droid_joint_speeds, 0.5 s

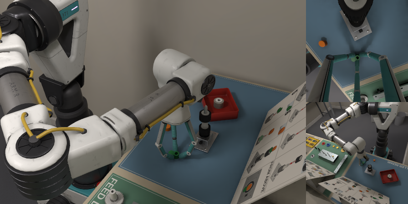R joints 88 41 -88 111 -98 89 -49, 456 -87 793, 0 0 -100, 48 -88 0, 16, tips 0 -13 200, 13 8 200, -13 8 200. Torso joints 257. Camera 705 -646 1476, -38 68 -62, 90 44 -7

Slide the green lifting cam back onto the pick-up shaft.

[0.00, 0.00, 0.00, 0.00, 0.00, 0.00, 0.00, 1.00, 0.000, 0.011, -0.004, -0.013, -0.007, -0.006, 0.012, -0.009, -0.007, 0.000]
